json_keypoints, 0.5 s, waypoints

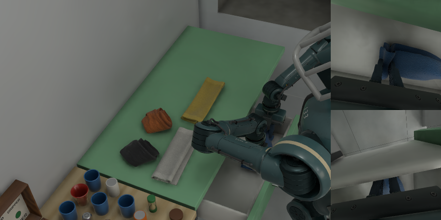R 381 -202 677, -2 10 -99, -98 -21 0, 14. L 342 -40 677, -1 0 -100, 21 -98 0, 16. Base. Camera -313 1068 2174, 51 -52 -68, -76 -64 -8
{"right": {"points": [383.2, -214.6, 795.9, 397.1, -198.7, 676.6, 364.0, -205.8, 676.6]}, "left": {"points": [342.7, -40.4, 797.4, 345.5, -57.6, 677.3, 337.9, -22.7, 677.5]}, "base": [0.0, 0.0, 0.000]}

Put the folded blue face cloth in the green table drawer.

{"right": {"points": [380.7, -198.6, 797.6, 393.2, -187.4, 677.9, 364.7, -193.6, 677.9]}, "left": {"points": [340.4, -30.7, 795.5, 342.7, -45.2, 675.5, 336.2, -15.5, 675.6]}, "base": [0.2, -0.1, 0.000]}
